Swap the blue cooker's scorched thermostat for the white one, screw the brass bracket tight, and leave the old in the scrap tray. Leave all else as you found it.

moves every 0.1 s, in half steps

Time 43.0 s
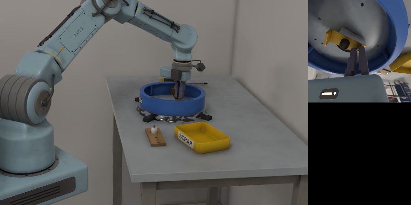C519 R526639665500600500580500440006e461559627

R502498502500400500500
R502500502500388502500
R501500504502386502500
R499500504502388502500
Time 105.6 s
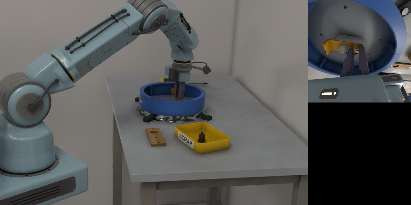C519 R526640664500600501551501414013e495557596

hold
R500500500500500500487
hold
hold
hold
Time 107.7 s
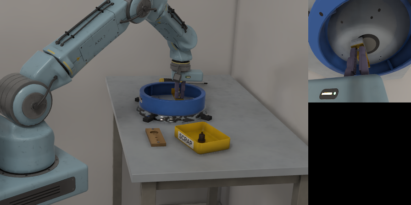C519 R524640665499600501400499503007e484552605

R501502506498612500500
R501502504498612500500
R503502505498614500500
R503502505498616500500
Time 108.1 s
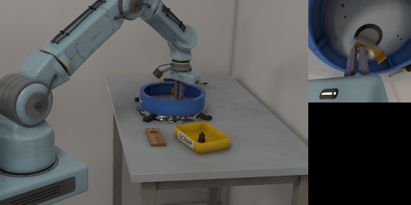C519 R525640666499600501437499577007e479552610

R504502503498618500500
R504502503498618500500
R504502501498616500500
R504502501498616500500
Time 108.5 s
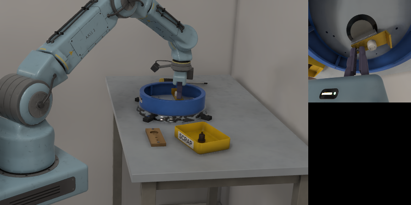C519 R525640666500600501520499598007e473553616

R504500499498616500500
R504500499498618500500
R504500499498618500500
R503500496500618500500
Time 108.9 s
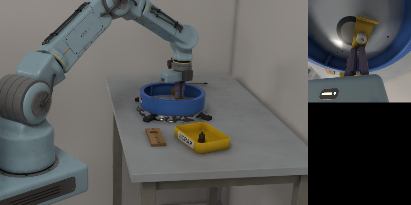C519 R526640666499600500588500548007e467556621

R503500496500618498500
R501500496498618498500
R501500496498618500500
R500500498500614500500e480516520
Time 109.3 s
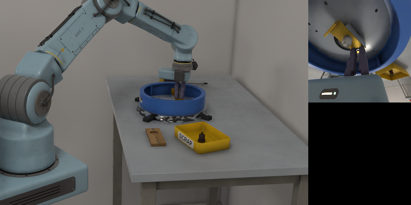C519 R526640665499600500592501461007e462559627

R498500498498606498500
R498500498498588498500
R500500500500550498500
R500500500
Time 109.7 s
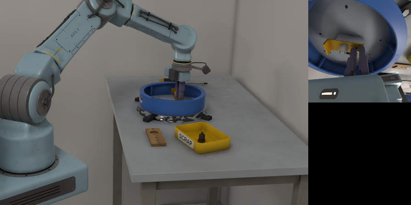C519 R526640665500600500552501415007e458562630

R500500500500502500500
hold
hold
R502500498500480500510
R505500497500456500506
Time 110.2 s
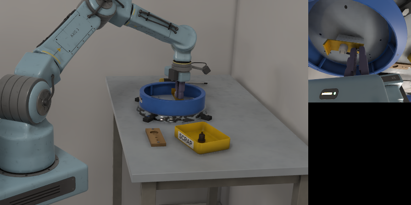C519 R526640665500600500556500417008e458562630

R506500499500424500500
R505500503502396500500
R503500507502384502500
R501500506500382502500
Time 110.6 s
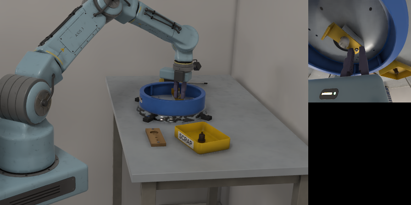C519 R527640665500600501596501472013e463558625

R500500508500382500500
R499500506502382500500
R497500505502382500500
R497500505502384500500
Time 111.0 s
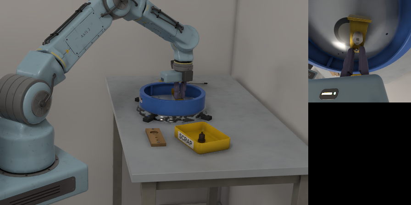C519 R527640666500600501588500548013e469555620

R495500505500382500500
R493500503500382500500
R491500502500384502500
R494500501502384502500
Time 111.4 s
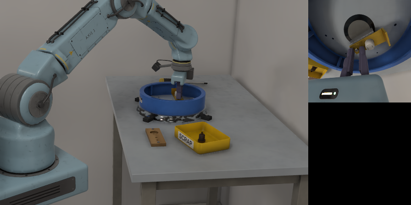C519 R526640667500600501519499598013e474554615

R494500499502382500500
R495498497502382500500
R493500496500384500500
R495502495502384500500
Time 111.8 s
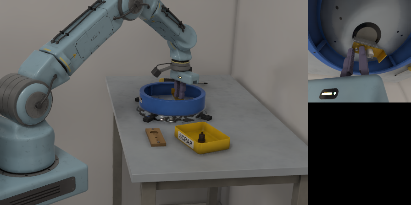C519 R524640667500600500428500569013e479552610

R497500493502384500500
R499500494502386500500
R499500494502388500500
R499500494502388500500
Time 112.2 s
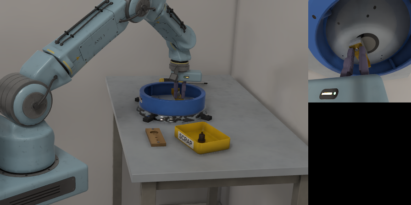C519 R524640666500600500400500501013e484552605

R501500494502390500500
R503500495502392500500
R505500495502394500500
R505500497502392500500
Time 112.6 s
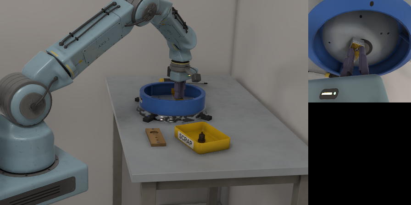C519 R524640664499600501439500421013e489553600

R507500497502394500500
R506500499502398500500
R506500501502398500500
R504500503500402500500
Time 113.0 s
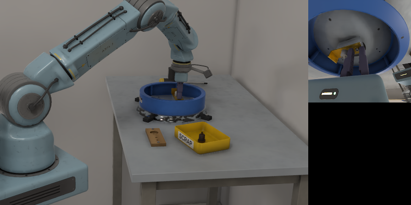C519 R526640664499600501513501401013e494556597

R504500503500416500500
R502502502502450500500
R500502500502482500500
R500500500
